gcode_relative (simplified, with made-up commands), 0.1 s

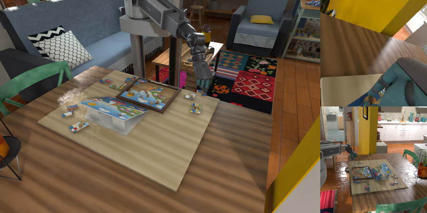R 457 530 83, 1 1 -100, 77 64 1, 0, tips 16 39 122, 18 62 122, 6 36 87, -9 31 78, -19 32 70. Base. Camera 1255 635 596, -72 -30 -63, -39 92 0

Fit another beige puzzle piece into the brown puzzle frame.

G91 G1 X-0.9 Y-18.0 Z-0.2 A0.2 B0.1 C7.1 S0.4
